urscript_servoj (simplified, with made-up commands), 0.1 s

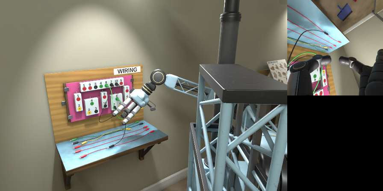R joints -77 91 110 103 -73 68 -86, -493 469 937, -64 -23 -73, 4 -96 27, 20, tips 0 -23 158, 30 125 157, 0 21 160, -30 123 159. Torso joints 341. Base. Camera -245 -458 1342, -14 95 -29, 99 14 -1
servoj([-1.3465, 1.5894, 1.9117, 1.8035, -1.2713, 1.1812, -1.5018])
rq_move(221)
set_thumb([0.000, -0.023, 0.158])
set_index([0.030, 0.125, 0.157])
set_middle([0.000, 0.021, 0.160])
set_ring([-0.030, 0.123, 0.159])
set_torso([0.341])
set_base([0.000, 0.000, 0.0000])

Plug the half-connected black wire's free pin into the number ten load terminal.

servoj([-1.3935, 1.6131, 1.8706, 1.7760, -1.2767, 1.1956, -1.6810])
set_middle([0.000, 0.022, 0.161])
set_ring([-0.030, 0.125, 0.157])
set_torso([0.336])
set_base([0.000, 0.000, -0.0001])
